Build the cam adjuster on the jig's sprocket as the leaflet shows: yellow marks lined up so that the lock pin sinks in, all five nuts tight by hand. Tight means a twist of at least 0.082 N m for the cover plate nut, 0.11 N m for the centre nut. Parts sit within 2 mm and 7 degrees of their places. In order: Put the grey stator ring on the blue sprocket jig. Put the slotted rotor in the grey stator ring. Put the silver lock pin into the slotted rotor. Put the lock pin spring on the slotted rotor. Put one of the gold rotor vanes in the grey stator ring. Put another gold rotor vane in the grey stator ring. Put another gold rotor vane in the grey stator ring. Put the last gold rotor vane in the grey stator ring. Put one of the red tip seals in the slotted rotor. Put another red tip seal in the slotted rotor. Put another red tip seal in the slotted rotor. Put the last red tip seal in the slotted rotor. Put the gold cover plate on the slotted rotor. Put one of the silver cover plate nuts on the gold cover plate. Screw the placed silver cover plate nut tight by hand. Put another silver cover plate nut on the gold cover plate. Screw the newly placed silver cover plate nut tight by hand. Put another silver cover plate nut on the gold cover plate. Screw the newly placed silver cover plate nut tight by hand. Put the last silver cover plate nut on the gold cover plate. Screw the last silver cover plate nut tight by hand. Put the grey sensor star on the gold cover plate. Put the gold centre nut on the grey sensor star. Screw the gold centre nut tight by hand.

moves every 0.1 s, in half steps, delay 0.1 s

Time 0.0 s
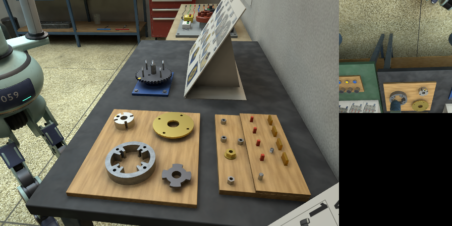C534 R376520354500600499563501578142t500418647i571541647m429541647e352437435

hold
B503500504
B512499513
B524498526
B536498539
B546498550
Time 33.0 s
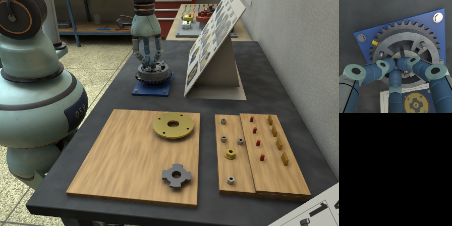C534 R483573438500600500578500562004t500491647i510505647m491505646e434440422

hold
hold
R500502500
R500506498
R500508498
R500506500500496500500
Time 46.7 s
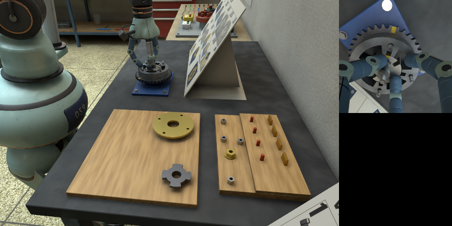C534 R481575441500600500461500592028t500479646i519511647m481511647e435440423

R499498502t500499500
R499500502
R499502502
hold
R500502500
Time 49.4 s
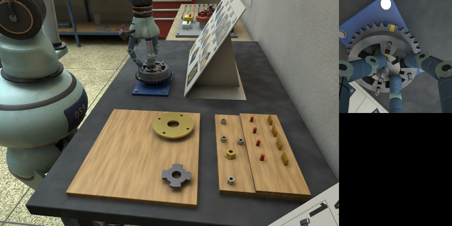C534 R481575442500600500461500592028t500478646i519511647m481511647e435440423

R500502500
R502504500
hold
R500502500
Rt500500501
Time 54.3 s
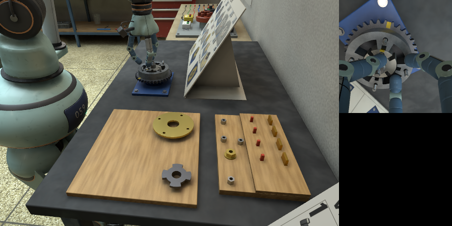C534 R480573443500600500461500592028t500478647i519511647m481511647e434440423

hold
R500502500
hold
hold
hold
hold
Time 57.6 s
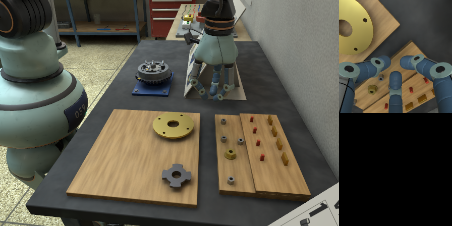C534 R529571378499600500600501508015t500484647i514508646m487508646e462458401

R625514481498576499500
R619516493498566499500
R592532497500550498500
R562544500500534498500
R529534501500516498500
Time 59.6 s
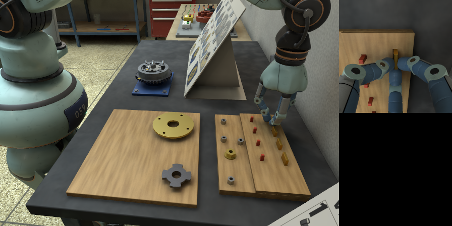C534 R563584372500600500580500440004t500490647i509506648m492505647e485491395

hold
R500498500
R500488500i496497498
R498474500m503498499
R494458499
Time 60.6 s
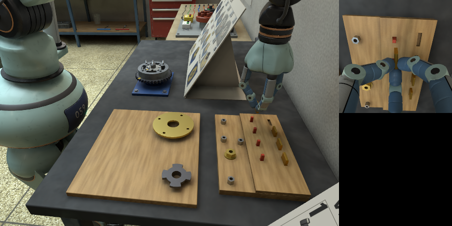C534 R549572370501600500583499445003t500491647i509506647m492504646e476475396

R381488511500486500500
R386488533500484502500
R394488558499482502500
R405488578499482502500
R418488589499482502500
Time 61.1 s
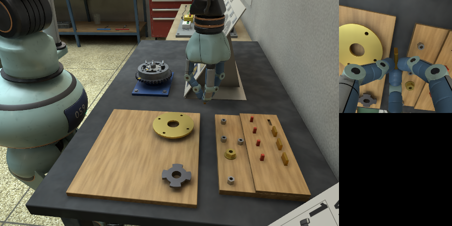C534 R517568381501600498591498459003t500491647i509506647m492504646e453450404

R428488595499482502500
R432488602499482502500
R438490605500484500500
R441490606500484502500i496496497
R443490606500484502500
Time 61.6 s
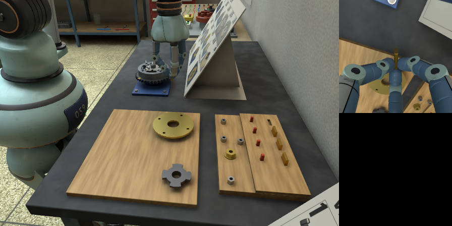C534 R500566405502600496596497472003t500491647i509506647m492504646e440442413

R443492606500484502500
R446498601500484502500
R459514579500488500500
R474530553500492500500
R488528527
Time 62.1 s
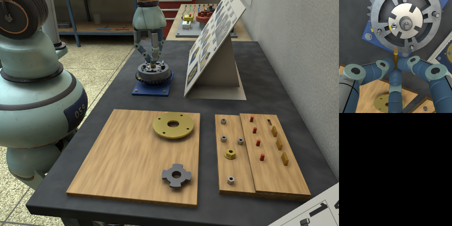C534 R486567429502600495599497485003t500491647i509505646m492504646e429438419

R496516509
R500506502
R500502500
hold
hold
R500504498503504503500
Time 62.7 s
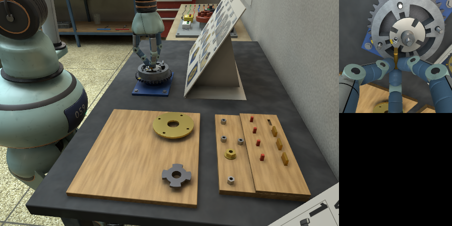C534 R485570431502600496599498486003t500491647i509505646m492504646e432439421

R500508498503508503500
R500510500
R499508502500502502500m502498499
hold
R499502502
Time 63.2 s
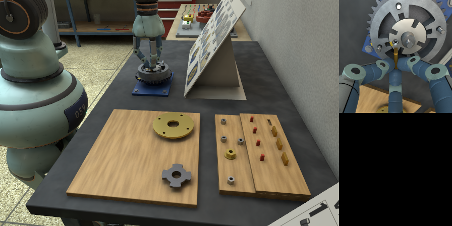C534 R485572431500600497598500483003t500491647i509505646m492504646e434440421

hold
R499500502
hold
hold
R500500502
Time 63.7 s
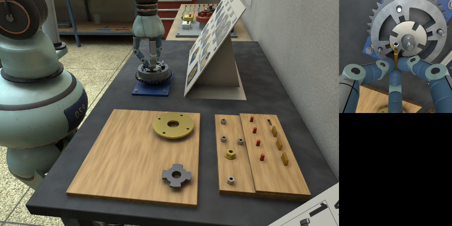C534 R485572432499600497598500483003t500491647i509505646m492504646e434440421

hold
hold
hold
R498500500
hold
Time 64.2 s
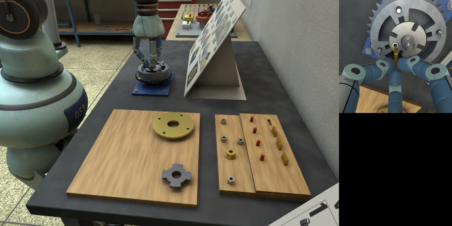C534 R485572432499600497598500483003t500491647i509505646m492504646e434440421

R500500498
R501498496
R501498496
R501496496
R501494498
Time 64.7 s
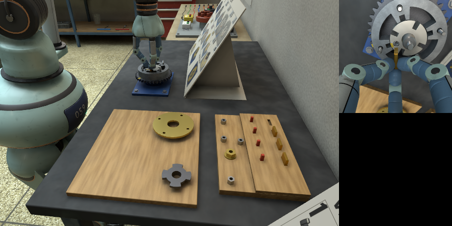C534 R485572432499600497598500483003t500491647i509505646m492504646e434440421

R501494498
hold
hold
hold
R500500502496524501500
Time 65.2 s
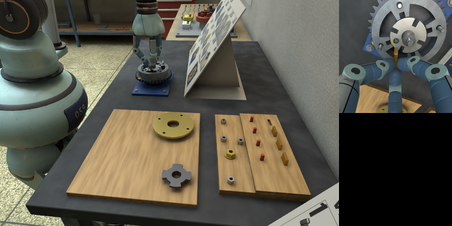C534 R485571431499600497598500483003t500491647i509505646m492504646e433440420

R503498503492548500500
R503498503492558500500
R503498503492554500500
R500498502496532499500
R500500500
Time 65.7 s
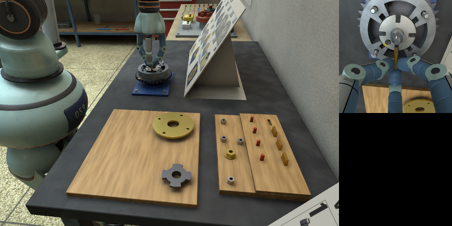C534 R486570432497600492583498445003t500491647i509505646m492504646e435440422

hold
hold
R500502500496500501500
R499502502494500499500
R499502502492498500500
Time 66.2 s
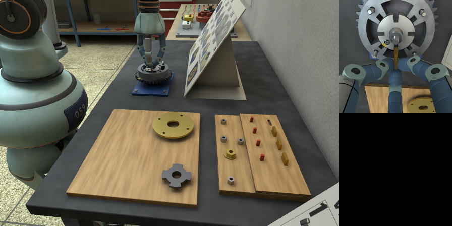C534 R485571431497599490582497443003t500491647i509505646m492504646e435440422

R500504502492498500500
R500506500
R500506500
R500504502
hold
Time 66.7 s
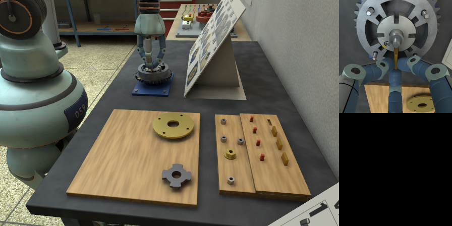C534 R485572432497599486583494444003t500491647i509505646m492504646e437441423

R500500502
R500502502
R500504502
R500506500502500500500
R499510496510500500500
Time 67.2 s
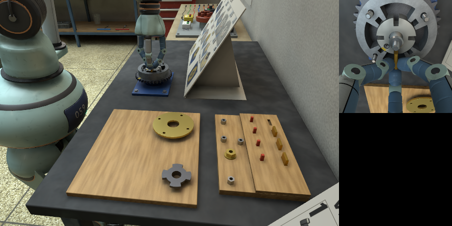C534 R485572432497599486583494444003t500491647i509505646m492504646e437441424

R499514494518500498500
R499510494514500499500
hold
hold
hold
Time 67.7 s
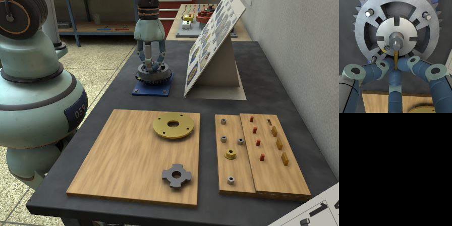C534 R485575432498600495583499444003t500491647i509505646m492504647e438441422

Ri498497499m501498499
Rt500501500i499499500m501499500
Rt500499500i501501500m499501500
Rt500497500i503501500m497502500
Rt500495500i504502500m496502500
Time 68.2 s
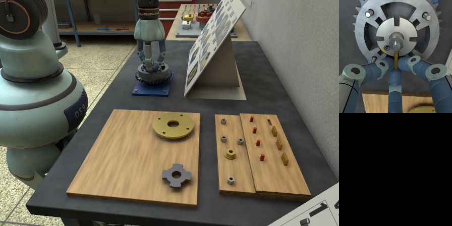C534 R485575431498600495583499444005t500490647i510506647m491505647e438441422

Rt500496500i503502500
Ri501501500m497502500
hold
R502496500t500499500i501500500m498502500
R505474495
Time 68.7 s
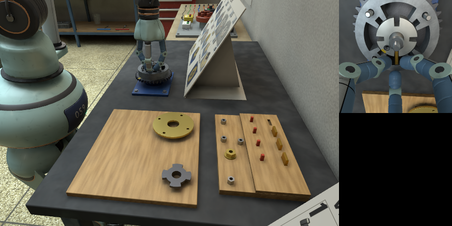C534 R485574431498600495583499444014t500485647i513508647m487507647e438441422

R510452483
R527458448
R544480416502502500500
R558498396
R559506392
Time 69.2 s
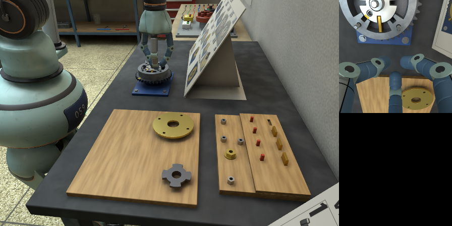C534 R492567419498600497582500443016t500484647i514508647m486508647e434440418

R560510389500500498500
R561510391501502498500
R563510391
R565512392
R571512399500502498500
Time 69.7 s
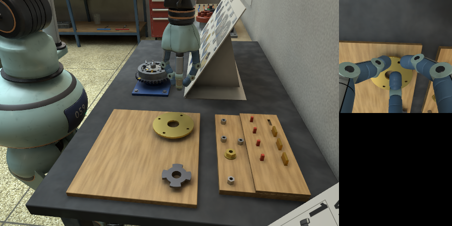C534 R509569389499600498582500443016t500484647i514508647m486508647e447446409

R579512406
R586512412
R597512422500500498500
R610512441501502498500
R615512463
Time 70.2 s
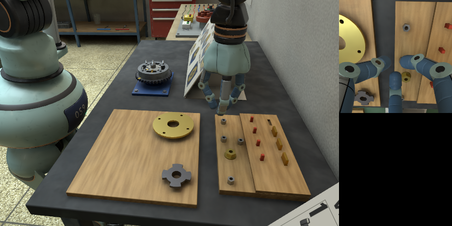C534 R532571366499600499581500442016t500484647i514508647m486508647e463460396

R618514478
R619518489500500498500
R593532495
R559542498
R527532502
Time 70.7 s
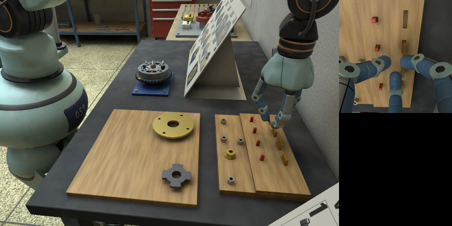C534 R560577361499600500581501441016t500484647i514508647m486508647e482486390

R511516502
R502506500
hold
hold
hold
R500508500500502500500
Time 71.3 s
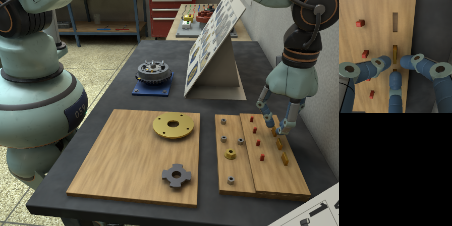C534 R562581361500600500581500441016t500484647i514508647m486508647e484492390

R498514500500504500500
R498518500
R500516500t500506500i495497500m505497500
hold
Rt500506500i495497500
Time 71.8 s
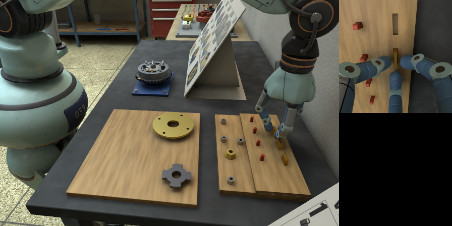C534 R562584361500600500580500440011t500487647i512507647m488507647e485493390

Rt500506500i495497500m505497500
Rt500501499i499500499
Rt500504498i495497497m504498498
R500500500t500504497i494496496m504497496
R500488500m503498497
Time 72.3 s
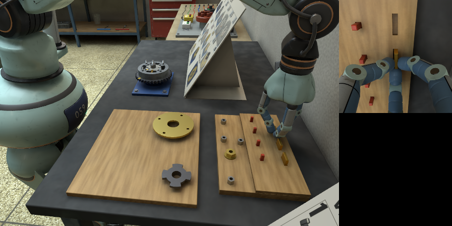C534 R562584361500600500580500440003t500491647i510506647m492505647e485493390

R500474500
R494458501500498500500i496496497
R485448508500492500500
R455452525500478498500
R422466543500464498500
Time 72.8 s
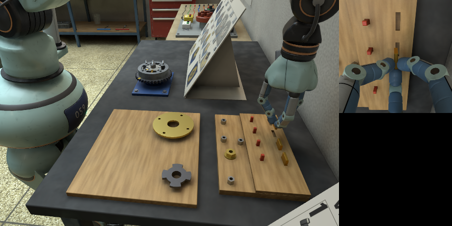C534 R560576362500600500581500442003t500491647i509506647m492505646e482487391

R402476554500454498500
R397486559501450498500
R395490562500450498500
R396490565500448498500
R402490572500448498500i496495498m502499499
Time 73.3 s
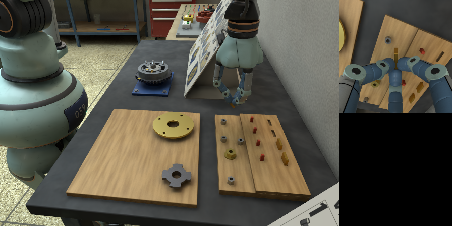C534 R533570377504600499599496484003t500491647i509506647m492505646e460456402

R408490579498446499500
R416490589498446500500
R426490595498446500500
R437490601498448499500
R445490607498446499500
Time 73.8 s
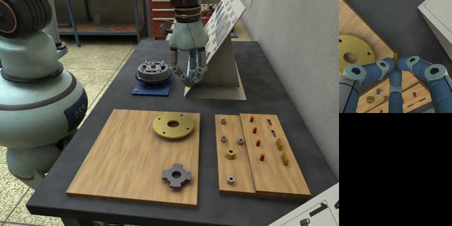C534 R511567400507600499594494533003t500491647i509505647m492505646e443444413

R454490609498448499500
R460490610498450499500
R462492612496450499500
R463498607496454499500
R472516583498464499500
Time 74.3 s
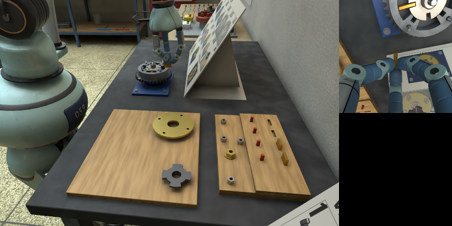C534 R499565427510600498571494570003t500491647i509505647m492505646e434440419

R484532553500476500500
R494528526
R500516508
R500506500
hold
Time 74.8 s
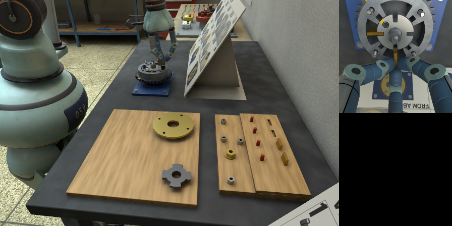C534 R495570440511599499557495582003t500491647i509505647m492505646e436441423

hold
R500502500506498499500m501499499
R500506498508496498500
R500506498506498499500
R500506500
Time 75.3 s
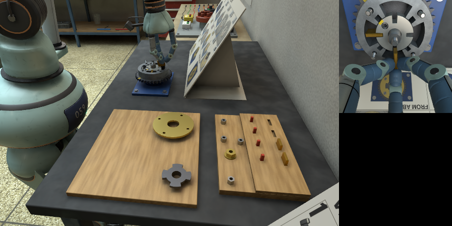C534 R495571440511599502555492583003t500491647i509505647m492505646e436441423

hold
R498502500
hold
R498502500
R498504500
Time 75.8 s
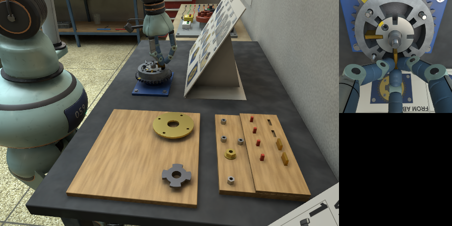C534 R495572440512599503555491583003t500491647i509505647m492505646e437441423

R498506500500500502500
R504510499500500510500
R508514500502500518500
R506510501501500514500
hold
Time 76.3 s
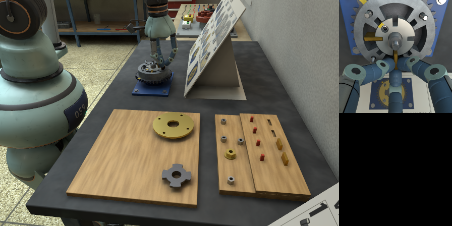C534 R495574440504600504556494583003t500491647i509505647m492505646e441443423

hold
hold
hold
hold
R500500500t500502499i497498498m501500500
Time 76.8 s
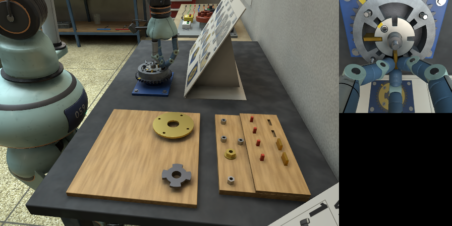C534 R495574440502600504556496583003t500491647i509505647m492505646e442443423

Rt500501500i499500500m500500501
Rt500498500i502501500m498501500
Rt500496500i504502500m496502500
Rt500495500
Rt500496500i503501500
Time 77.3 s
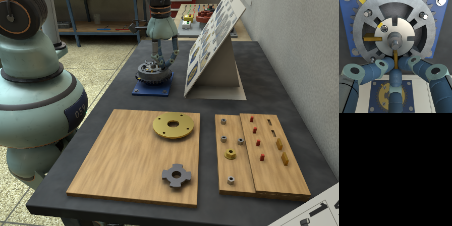C534 R495574440502600504556496583007t500489647i511507647m490506646e442443423

hold
hold
R501486496t500499500m498501500
R502460489500504502500
R508454463500514502500i500500499
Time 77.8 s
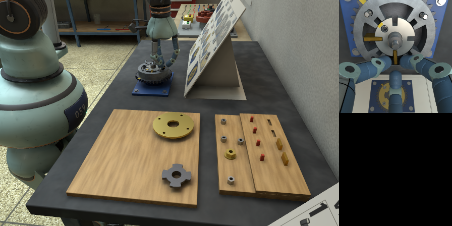C534 R495573440502600504556496583014t500485647i514508647m488507646e442443423

R515472423500530502500
R524492394499542502500
R534502383499548502500
R544508383499552502500
R554510391497552503500
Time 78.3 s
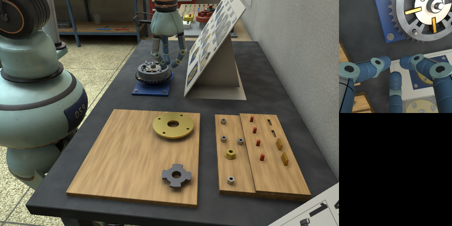C534 R502567415501600504580496559015t500484647i514507646m486508647e442443415

R566510394497552503500
R577512398496554501500
R582512403498552500500
R585512408498552500500
R588512410496552501500
